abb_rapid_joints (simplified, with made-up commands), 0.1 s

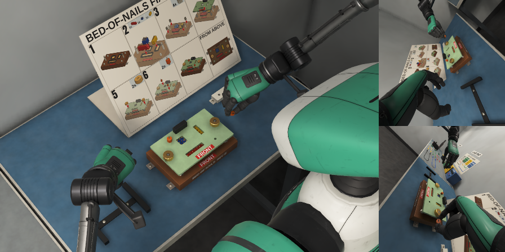R joints -30 135 -1 125 64 18 16, 417 -190 89, 28 14 -95, 36 90 24, 3, tips 15 33 124, 16 55 126, 7 46 63, -10 42 56, -22 42 51. L joints 50 70 -50 123 82 -49 -42, 463 164 141, 44 1 -90, -17 98 -7, 46, tips 15 -17 124, 24 -78 126, 6 -78 126, -10 -40 66, -22 -39 60. Torso joints 314. Camera -102 498 1156, 42 -43 -80, -73 -68 -1
T_ROB_R: MoveAbsJ [-30.3,134.8,-1.0,124.7,63.8,18.2,15.9], v10, fine, tool0;
T_ROB_R: g_MoveTo 2.8;
T_ROB_R: Set_thumb [15.1,32.6,124.2];
T_ROB_R: Set_index [16.5,55.4,125.7];
T_ROB_R: Set_middle [6.6,45.6,62.8];
T_ROB_R: Set_ring [-10.4,42.3,56.1];
T_ROB_R: Set_little [-22.1,41.9,50.6];
T_ROB_L: MoveAbsJ [49.8,69.8,-49.7,122.9,82.0,-48.7,-42.3], v10, fine, tool0;
T_ROB_L: g_MoveTo 46.3;
T_ROB_L: Set_thumb [14.7,-16.5,124.4];
T_ROB_L: Set_index [23.7,-77.7,125.6];
T_ROB_L: Set_middle [6.3,-77.8,125.6];
T_ROB_L: Set_ring [-9.8,-40.2,65.8];
T_ROB_L: Set_little [-21.7,-39.1,60.0];
Set_torso [313.8];

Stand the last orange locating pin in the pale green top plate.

T_ROB_R: MoveAbsJ [-30.3,140.2,0.1,123.6,61.5,20.5,31.8], v300, fine, tool0;
T_ROB_R: g_MoveTo 0.5;
T_ROB_R: Set_thumb [16.7,43.3,121.4];
T_ROB_R: Set_index [17.9,45.2,122.2];
T_ROB_R: Set_middle [6.6,44.7,63.5];
T_ROB_R: Set_ring [-10.6,42.6,55.9];
T_ROB_R: Set_little [-21.7,41.9,50.5];
T_ROB_L: MoveAbsJ [49.9,69.9,-49.5,123.0,82.1,-48.9,-42.2], v10, fine, tool0;
T_ROB_L: Set_thumb [14.5,-16.0,124.8];
T_ROB_L: Set_index [24.0,-77.5,125.6];
T_ROB_L: Set_middle [6.2,-78.1,125.6];
T_ROB_L: Set_ring [-9.8,-40.1,65.3];
T_ROB_L: Set_little [-21.6,-39.1,60.0];
Set_torso [312.1];
